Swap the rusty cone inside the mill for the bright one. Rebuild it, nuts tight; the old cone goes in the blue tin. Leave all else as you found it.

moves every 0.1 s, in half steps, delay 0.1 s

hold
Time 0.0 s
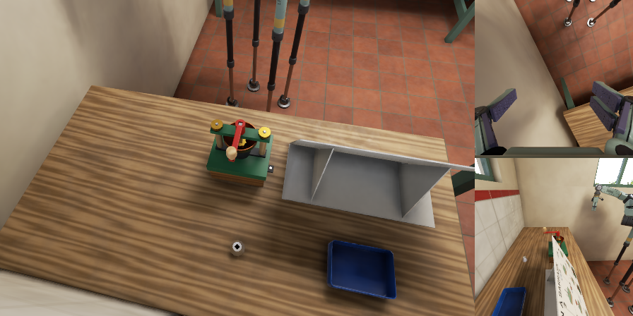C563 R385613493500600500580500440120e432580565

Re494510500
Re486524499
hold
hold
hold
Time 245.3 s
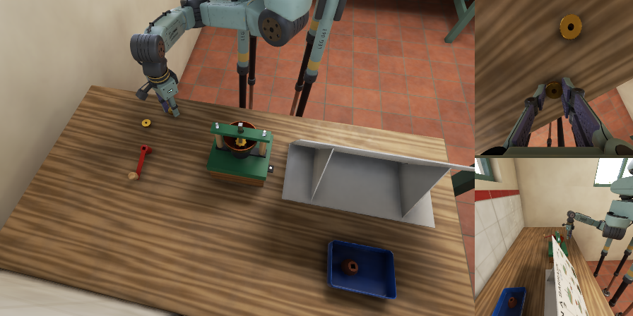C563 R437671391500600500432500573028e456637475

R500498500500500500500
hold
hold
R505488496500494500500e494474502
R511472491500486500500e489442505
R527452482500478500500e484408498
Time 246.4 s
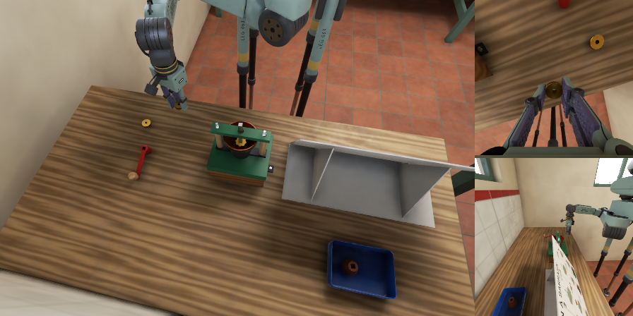C563 R451652381500600500413500550028e449604468

R567438453499470498500e476462438
R570436449499470498500e477458429
R568440450499472498500e482458425
R570442449499472498500e485460422
R570444449499472498500e488460420
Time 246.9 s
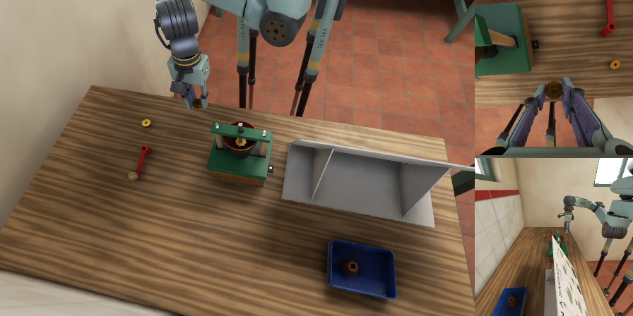C563 R470635367500600500403500524028e444592449

R570444449499472498500e494458414
R571446447500472500500e499458409
R575450445500472500500e505458407
R576452444499470498500e505474398
R576456444499470498500
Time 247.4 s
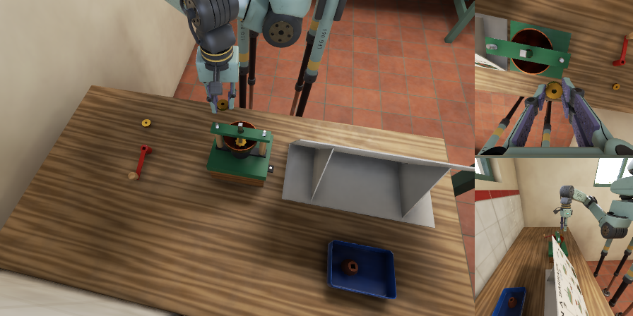C563 R490620353500600501400500497028e444581423

R575466445499470498500
R575476445500468500500e524478406
R563500454500468500500e522488424
R547522467499472498500e513506443
R526532480497480499500e501516467
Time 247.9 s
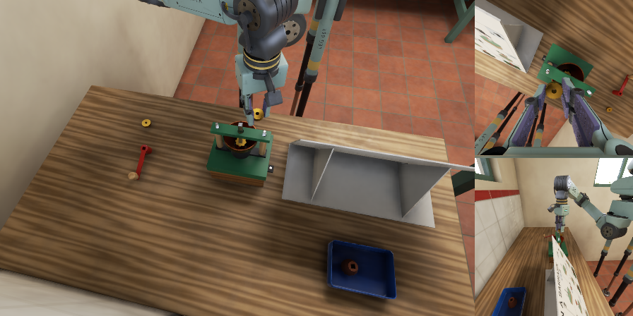C563 R509615339500600502405500468028e449578400

R510534492497488499500e496518486
R502526499
R499516503
R498506501500500500500
hold
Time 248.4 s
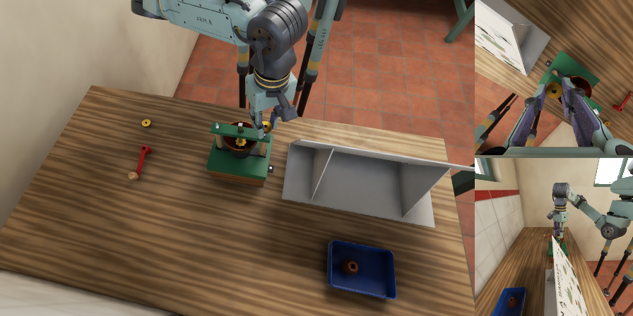C563 R511621337501600500408501461028e448581399

hold
R500500500
hold
R500502500
R500504500
R500506500
R500506500
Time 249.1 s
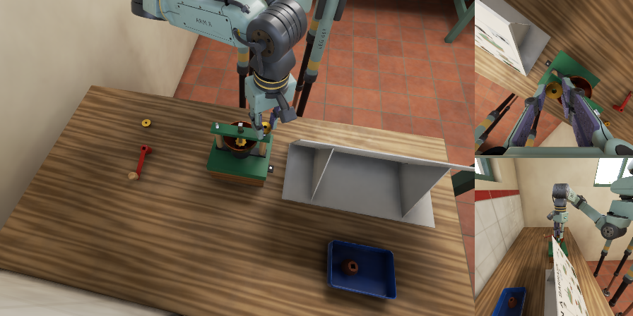C563 R511622337501600501408501461028e448582399

R500506500
R500506500
R500506500
hold
hold
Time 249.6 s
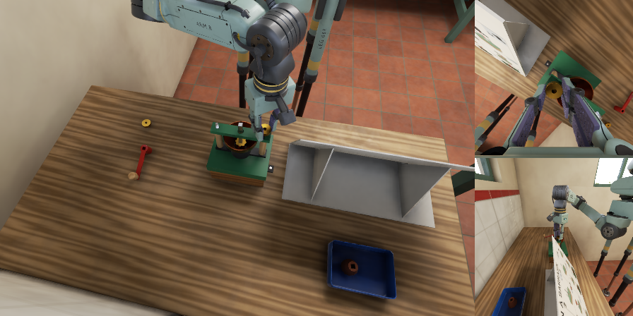C563 R511624337501600501408501461028e447583398

hold
R500504500
R500508500
R500510500
R500508500
hold
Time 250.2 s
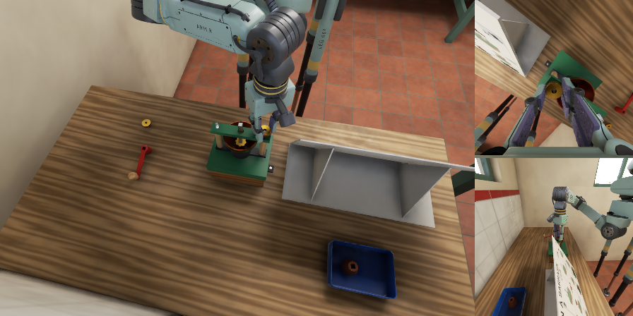C563 R511626337500600501408501461028e447584398

hold
R500500500500544500500e510470513
R500502500500588500500e509468516
R500502500500604500500e505480513
R500502500502602499500e501498502
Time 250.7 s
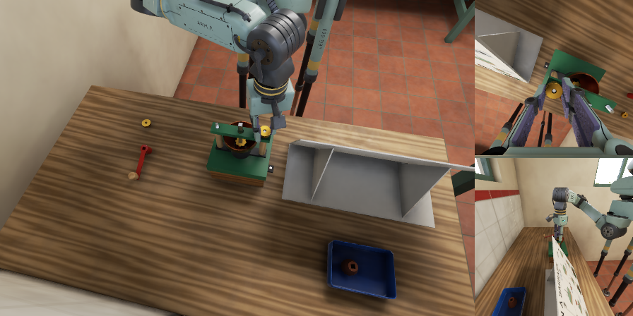C563 R511626337501600500400501502028e448579401

R500502500502604499500e501498502
R500500500500604500500e501498502
R500500500500602500500e497510497
R500500500500602500500e499504498
R500500500500602500500e501496502
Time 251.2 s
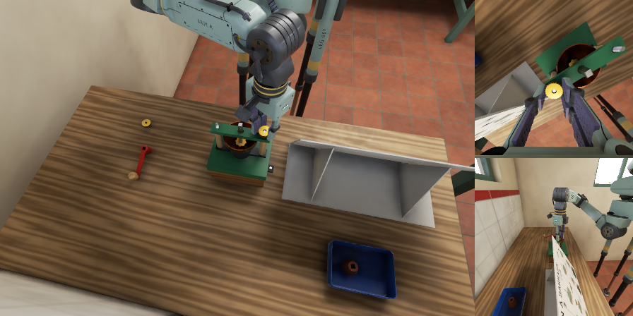C563 R511626337501600500454501589028e448579401

R500500500500604500500e501498502
R500502500500602500500e500500500
R500502500500604500500e499502498
R500500500500604500500e499504498
R500500500500602500500e502494504
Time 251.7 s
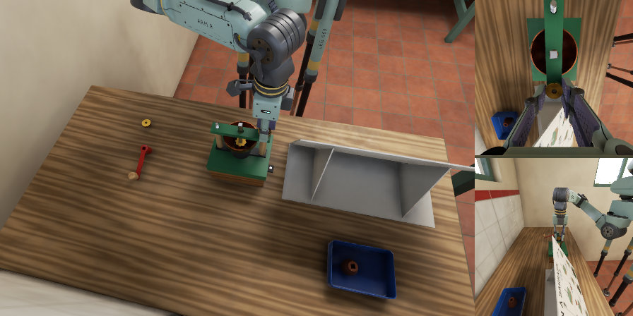C563 R511626337500600499541501591028e448579401

R500500500500602500500e500498500
R500500500500604500500e498504496
R500500500500604500500e500500500
R500500500500604500500e499502498
R500500500500602500500e501496502
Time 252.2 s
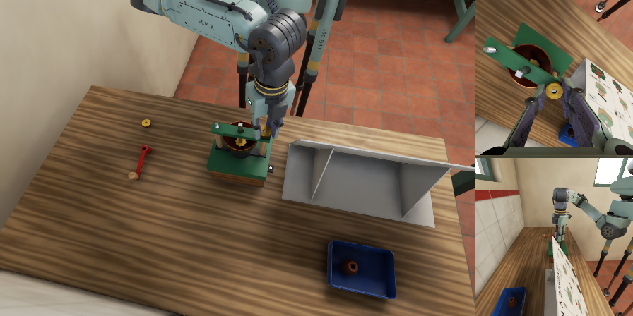C563 R511626337499600499598501518028e448579401

R500500500500604500500e501496502
R500502500500604500500e497508497
R500502500500604500500e499502498
R500500500500604500500e500498500
R500500500500604500500e498502501
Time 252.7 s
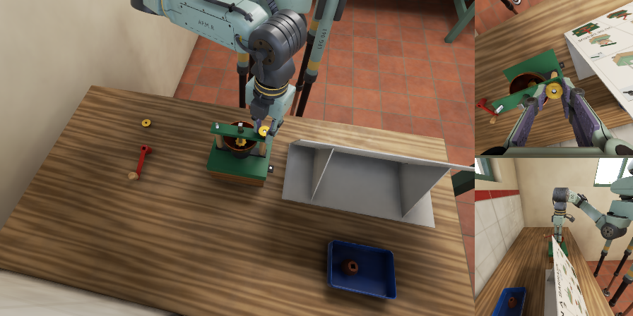C563 R511626337499600500569501428028e448579400

R500500500500602500500e500496504
R500500500500602500500e500500500
R500500500500604500500
R500500500500596500500
R500500500500558500500
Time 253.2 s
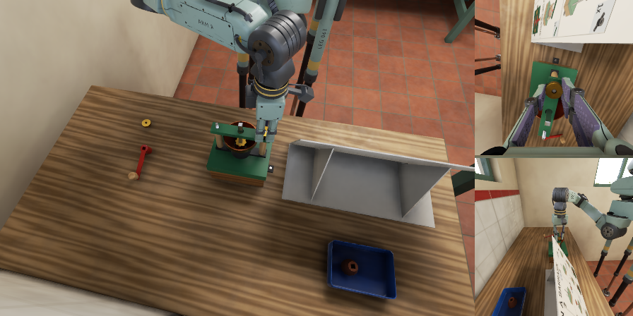C563 R511626337500600501479501402028e450575403

R500500500500520500500
hold
hold
R500502500500500500510
R500502500500500500509
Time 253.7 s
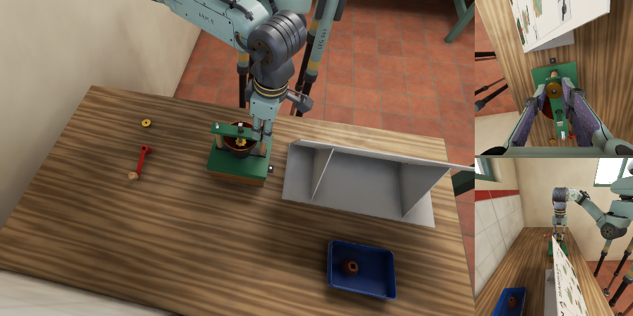C563 R511626337500600501462501407028e450573403

hold
hold
R500498500500492500500
R500498500500454500500
R499500498500414500500
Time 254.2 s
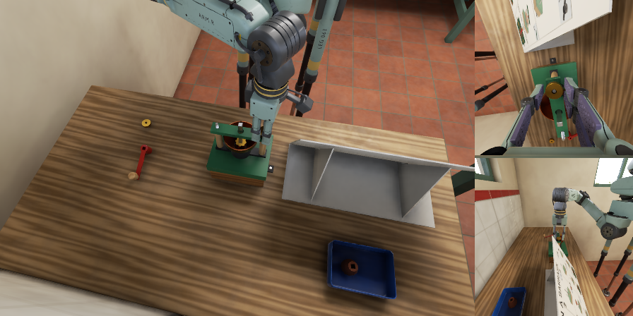C563 R511626337499600501469501405037e449576402

R499502498500396500500
R500502500500396500500e487552473
R501500502500396500500e494528485
R500500500500394500500e497514493
R500500500498392501500e500502500
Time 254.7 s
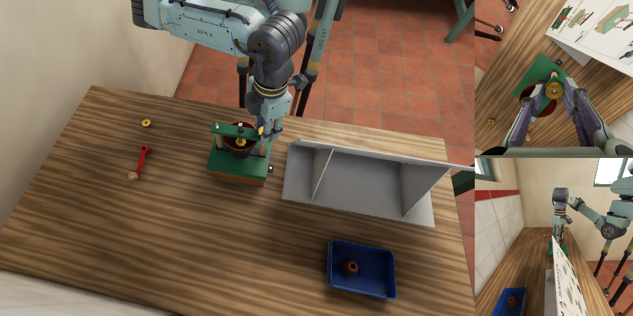C563 R511626337500600500561500421037e446587396

R500500500500394500500e501502497
R500500500501396502500e499502498
R500500500500392500500e501498502
R500500500500394500500e498504501
R500500500500394500500e500500500
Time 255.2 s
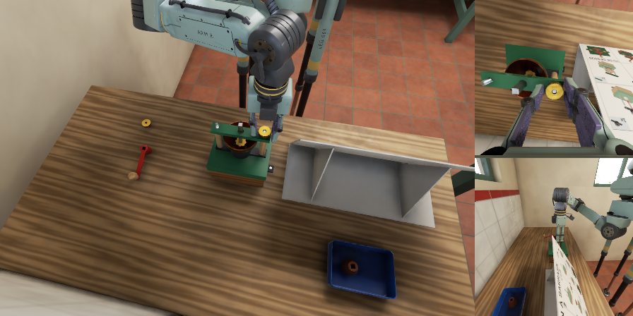C563 R510626337500600499599500511037e446588396

R502500499500394500500e499504498
R500500500500396500500e500502500
R500500500500394500500e500492506
R500500500500394500500e499496503
R500500500500392500500e499502498
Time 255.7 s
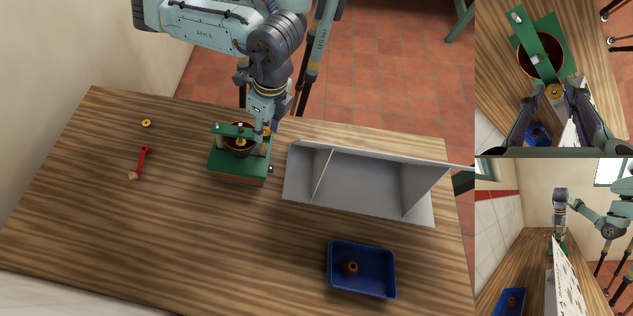C563 R511626337500600500543500590037e446588397

R500500500500394500500e500500500
R500500500500394500500e499504498
R500500500500394500500e500500500
R500500500500392500500e499502498
R500500500500394500500e500498500
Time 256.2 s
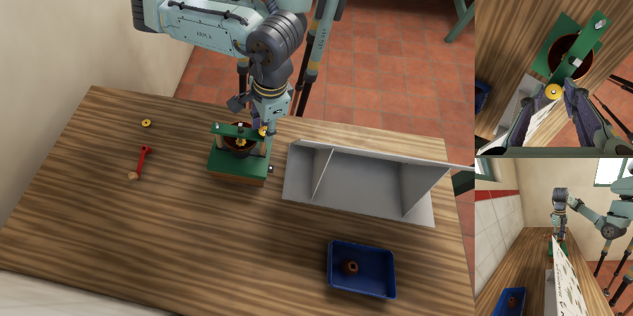C563 R511626337501600501438500578037e446588396

R502500499499394498500e502490506
R500500500499394498500e501498502
R500500500500394500500e499502498
R500500500500394500500e501498497
R500500500500392500500e498506496
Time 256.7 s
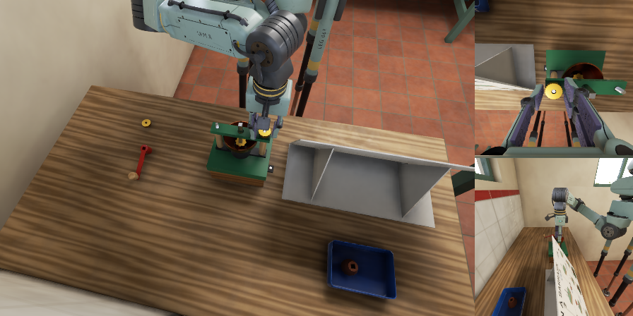C563 R511626337501600501400501498037e446587396

R500500500500402500500e496524486
R500500500500438500500
hold
R500500500
R500500500500500500482
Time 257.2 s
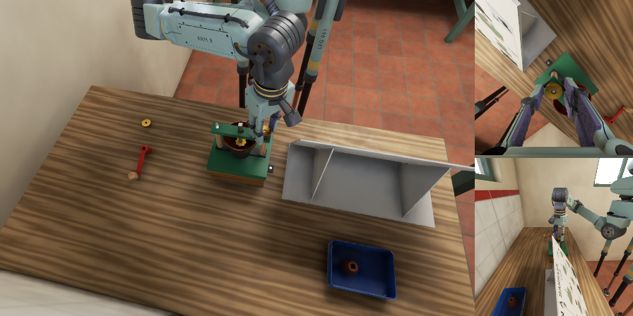C563 R511626337500600501417501444037e446591394

hold
hold
hold
hold
hold
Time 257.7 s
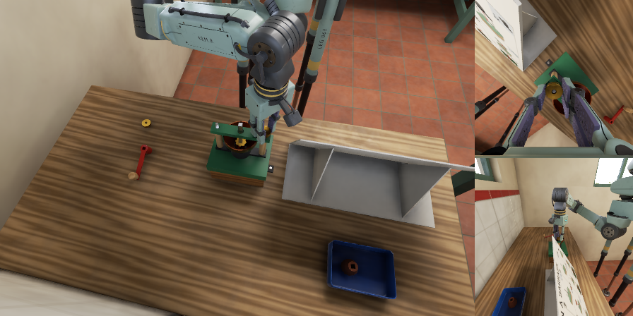C563 R511626337500600501417501444028e446591394

R500500500500508500500
R500500500500546500500e502476514
R500500500500586500500
R500500500500604500500e509448531
R500500500500608500500
